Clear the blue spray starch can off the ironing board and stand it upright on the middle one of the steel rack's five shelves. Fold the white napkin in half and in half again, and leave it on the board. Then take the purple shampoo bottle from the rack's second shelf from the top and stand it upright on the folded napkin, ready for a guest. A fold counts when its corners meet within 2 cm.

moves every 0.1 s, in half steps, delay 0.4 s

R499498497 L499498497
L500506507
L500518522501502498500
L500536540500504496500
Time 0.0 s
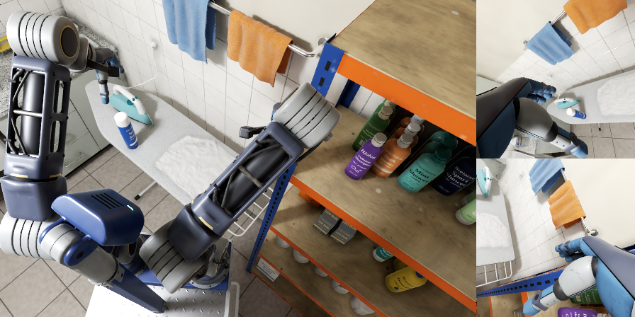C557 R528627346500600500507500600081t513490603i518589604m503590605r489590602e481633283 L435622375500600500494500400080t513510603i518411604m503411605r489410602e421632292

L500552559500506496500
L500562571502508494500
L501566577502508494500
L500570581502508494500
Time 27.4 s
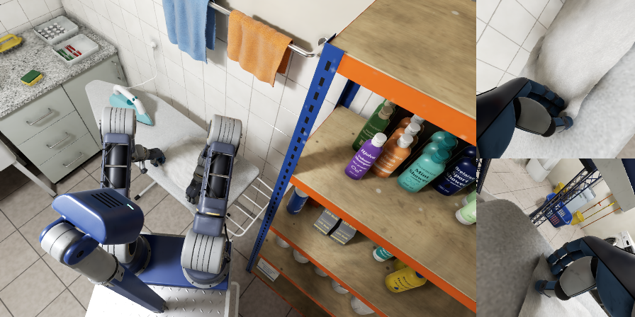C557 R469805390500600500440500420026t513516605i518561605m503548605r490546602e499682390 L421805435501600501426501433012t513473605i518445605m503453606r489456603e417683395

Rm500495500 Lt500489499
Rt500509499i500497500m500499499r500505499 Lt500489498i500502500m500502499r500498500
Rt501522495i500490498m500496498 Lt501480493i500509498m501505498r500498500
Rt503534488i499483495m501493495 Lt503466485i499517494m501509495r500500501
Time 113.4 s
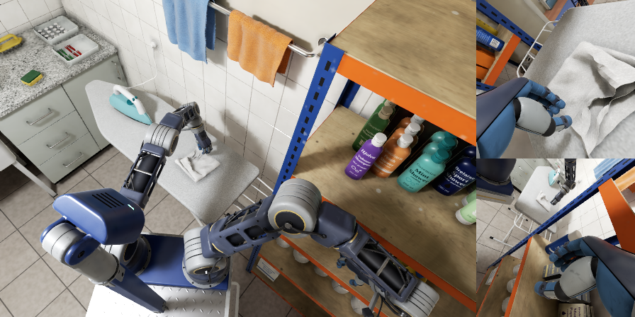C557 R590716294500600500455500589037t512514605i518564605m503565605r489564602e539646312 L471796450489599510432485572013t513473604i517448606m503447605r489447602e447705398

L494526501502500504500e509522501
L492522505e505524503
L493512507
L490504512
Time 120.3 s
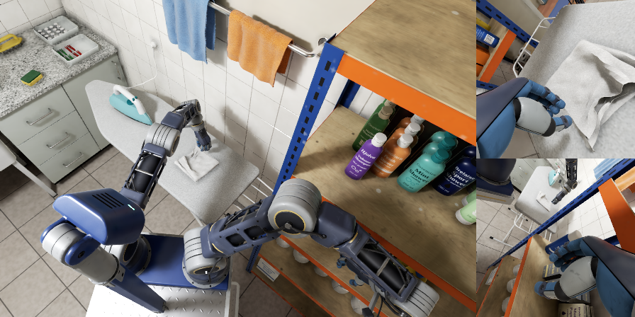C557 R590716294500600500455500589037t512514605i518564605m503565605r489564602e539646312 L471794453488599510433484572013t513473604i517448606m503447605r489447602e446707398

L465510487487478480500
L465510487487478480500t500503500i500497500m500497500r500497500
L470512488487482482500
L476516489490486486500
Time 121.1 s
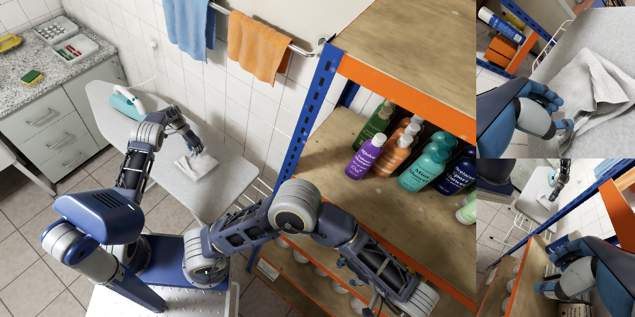C557 R590716294500600500455500589037t512514605i518564605m503565605r489564602e539646312 L461798449509599495417511554024t512479604i517442605m503442605r489442602e431709402

L499512497500494500500
L498502496500486500500t500498500r500504500
L499500494500482500500t501490498i500504499m500502499r500505500
L500500493500480500500t502483495i500508498m500504499
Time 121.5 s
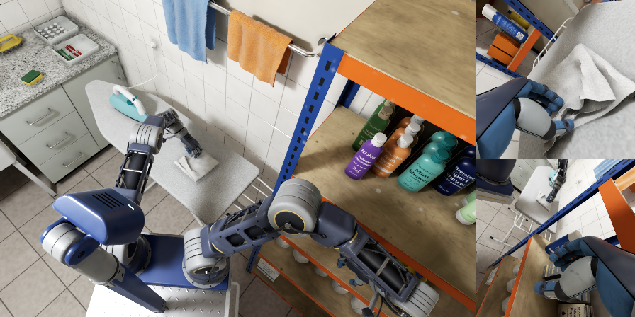C557 R590716294500600500455500589037t512514605i518564605m503565605r489564602e539646312 L460804448511599494416512552024t512479604i517442605m503442605r489442602e430713402

L500500493500478500500t503479493i500511497m500506499
L498498496500480500500t502486495r500502500
L498498496500486500500t500497500i500503500m500502500r500502500
L499494497500492500500t500502501i500501500r500503500
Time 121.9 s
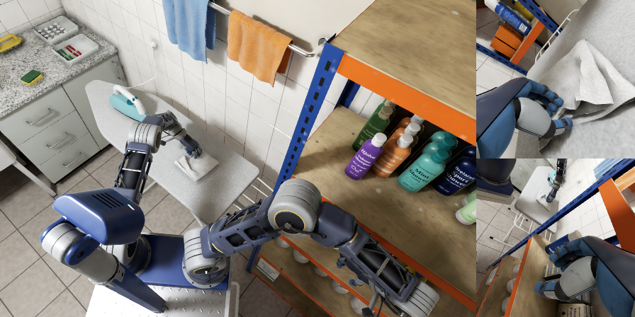C557 R590716294500600500455500589037t512514605i518564605m503565605r489564602e539646312 L460805448511599495410512542013t513471603i517446604m503444604r489446602e429709402

L499484497t500504502i500500501r500503500
L501474498502500501500t500504502
L506470502504510505500t499505502i500498501m500499501r500499500
L514474504506520509500t499508502i500497501r500497500
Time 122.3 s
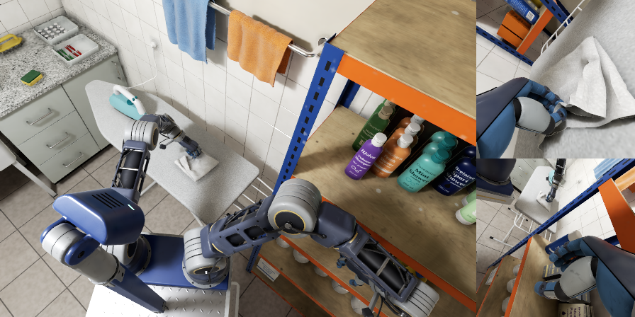C557 R590716294500600500455500589037t512514605i518564605m503565605r489564602e539646312 L460804447511599496406512531001t514463601i517450604m503448604r489449602e428705402

L519480507506526513500t499509502i500496501m500498501r500495500
L522482507506530516500i500498501m500500501r500497500
L523484508508534517500t500503501
L523484508511534516500t501500500i500501500r500501500
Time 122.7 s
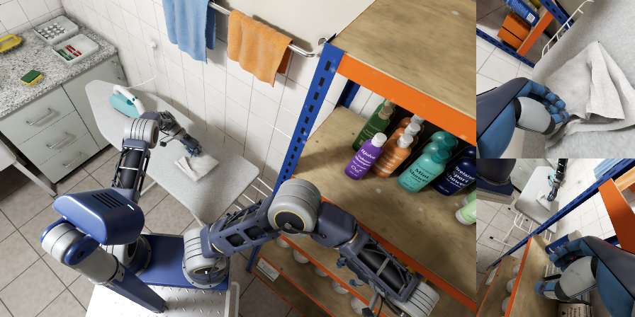C557 R590716294500600500455500589037t512514605i518564605m503565605r489564602e539646312 L462799448508600498408508538008t513469603i517448605m503447605r489449602e431702401

L522484507509532515500t500499500
L520484506507528514500t500499500i500502500m500501500
L517488504507522512500i500501500
L511492502505516508500
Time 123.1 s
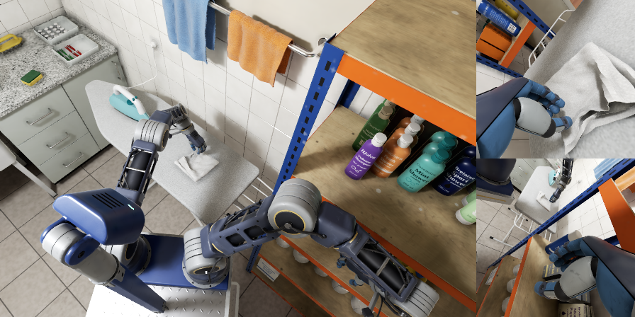C557 R590716294500600500455500589037t512514605i518564605m503565605r489564602e539646312 L467796450496600504420494559015t512475604i517446606m503447606r489446602e440704400

hold
hold
hold
L498498503499494497500
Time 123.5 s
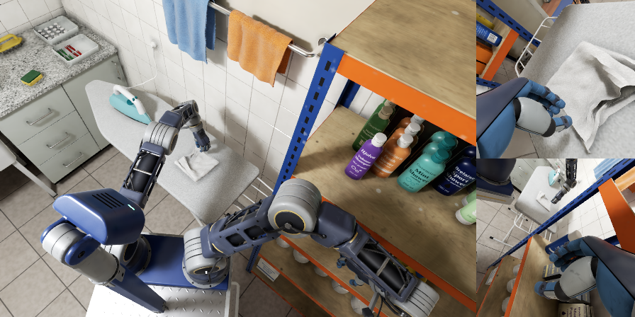C557 R590716294500600500455500589037t512514605i518564605m503565605r489564602e539646312 L470793452488599510432485572013t513474604i517448606m503448606r489447602e446705398

L495500508499486494500
L491502513497478493500
L490504520497470491500
L490504522498466489500
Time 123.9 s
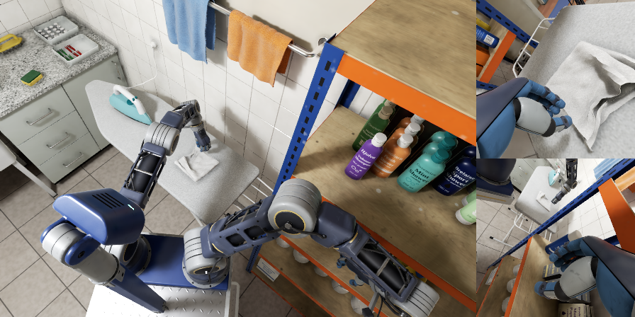C557 R590716294500600500455500589037t512514605i518564605m503565605r489564602e539646312 L470793453488599510431485571013t513474604i517448606m503448606r489447602e445706399

L489504524496464488500
L490504522496464488500
L489504524496464488500
L490504522496464488500e479508503
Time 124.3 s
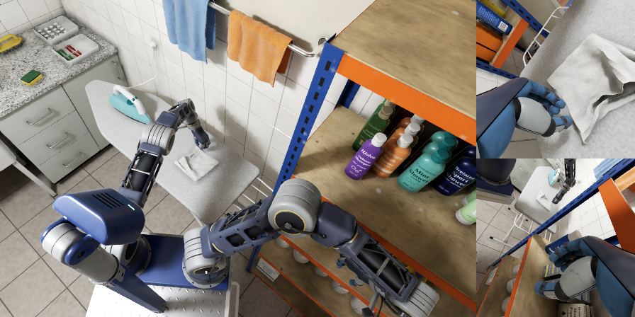C557 R590716294500600500455500589037t512514605i518564605m503565605r489564602e539646312 L468795457493600505417491555013t513474604i517448606m503448606r489447602e440709400

L489506524498464489500e484506502
L489506521497466491500e479506503
L490508520497470491500e479510503
L494518513498478492500
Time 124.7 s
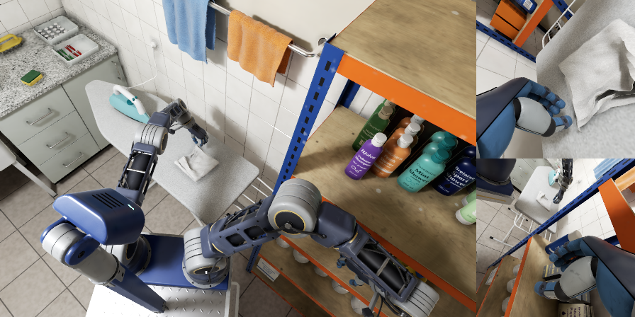C557 R590716294500600500455500589037t512514605i518564605m503565605r489564602e539646312 L467796462501600501405501531013t513474604i517448606m503448606r489447602e434711402

L496528507499488494500
L500532500
L503528495500498500500
L505516489
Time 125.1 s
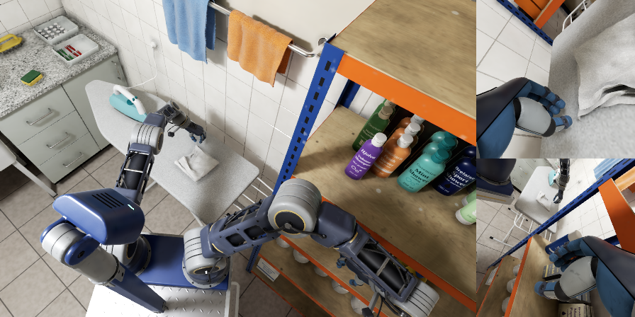C557 R590716294500600500455500589037t512514605i518564605m503565605r489564602e539646312 L465799466508600500401508509013t513474604i517448606m503448606r489447602e430714402

L508502484
L513500480
L512498481
L504488491
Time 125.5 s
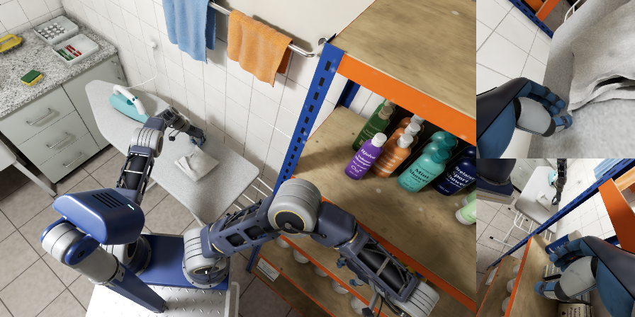C557 R590716294500600500455500589037t512514605i518564605m503565605r489564602e539646312 L466805466509600499401509507013t512474604i517448606m503448606r489447602e430718403

L497476498500502500500
L494472498501508503500
L497474493504516505500
L501480487503524507500
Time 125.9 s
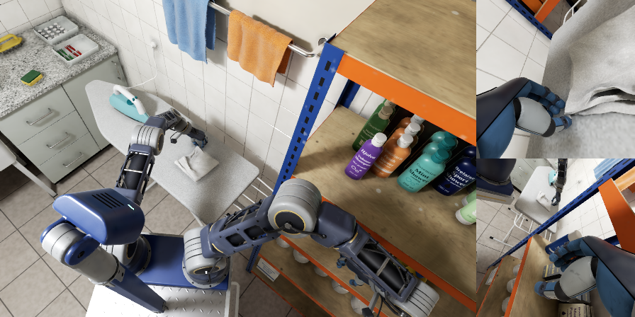C557 R590716294500600500455500589037t512514605i518564605m503565605r489564602e539646312 L468804463509600499401509507013t512474604i517448606m503448606r489447602e431714402

L502484482503530509500
L503486481505534510500
L506486480505534510500
L506486480504534512500
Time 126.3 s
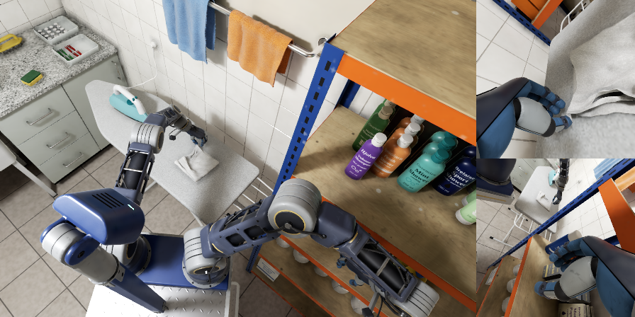C557 R590716294500600500455500589037t512514605i518564605m503565605r489564602e539646312 L467799462505600500402505518013t512474604i517448606m503448606r489447602e433710402

L506486480504534512500
L504488479502534511500
L504488479503534509500
L504488479503532509500
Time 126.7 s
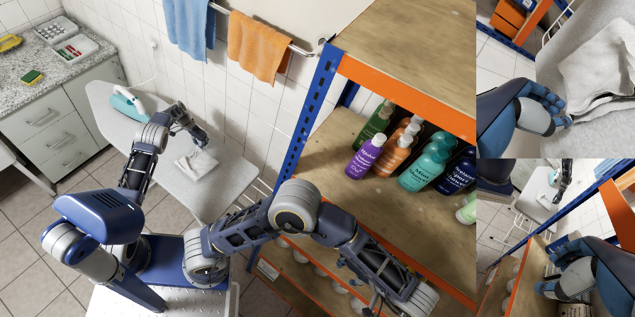C557 R590716294500600500455500589037t512514605i518564605m503565605r489564602e539646312 L468796458497600503409496542013t512474604i517448606m503448606r489447602e437709401

L503488481503530509500
L503490485503522507500
L502494489502514504500
L500496493501508503500
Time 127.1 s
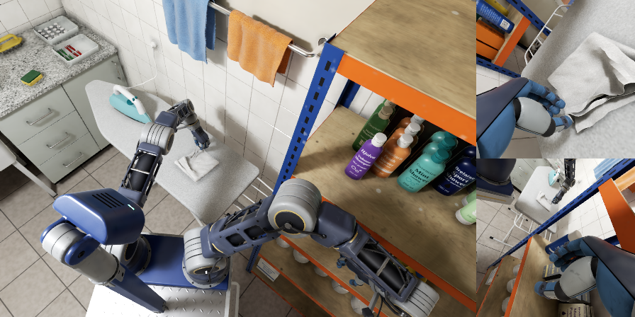C557 R590716294500600500455500589037t512514605i518564605m503565605r489564602e539646312 L469794454491599507423488563013t512474604i517448606m503448606r489447602e442707400

hold
L498498499
hold
hold
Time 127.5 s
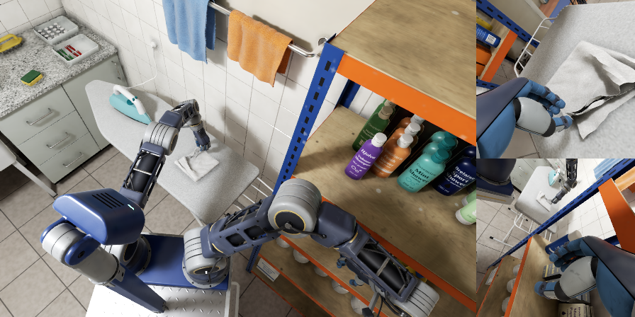C557 R590716294500600500455500589037t512514605i518564605m503565605r489564602e539646312 L470793452488599510432485572013t512474604i517448606m503448606r489447602e445705399

hold
hold
hold
hold
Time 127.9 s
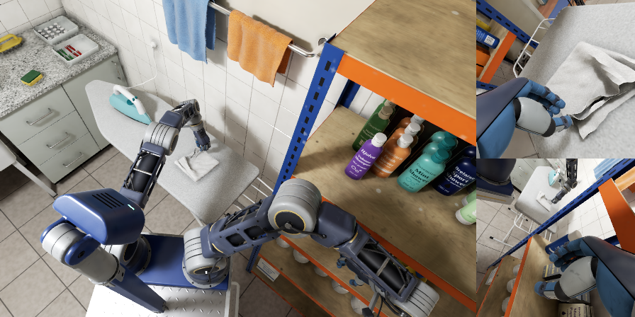C557 R590716294500600500455500589037t512514605i518564605m503565605r489564602e539646312 L470793453488599510433485572013t512474604i517448606m503448606r489447602e445706399

L496500500498496496500
L494504501495492492500
L488508504493486488500
L487508506489482484500
L481512507486480481500
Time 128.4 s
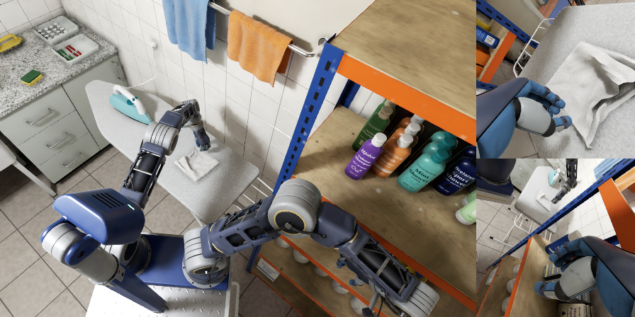C557 R590716294500600500455500589037t512514605i518564605m503565605r489564602e539646312 L469793453489599509432486572013t512474604i517448606m503448606r489447602e444706399

L482514505486478481500
L485514505487480482500
L488514504491484485500
L492520502
